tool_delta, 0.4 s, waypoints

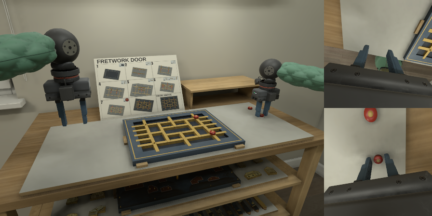R 464 388 851, 0 100 0, 96 0 28, 32. L -259 259 528, 0 100 0, 96 1 28, 45. Base. Camera 416, 0 39 92, 100 1 0

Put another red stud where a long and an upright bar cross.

R500500500500501500468 L500500500 B500500500
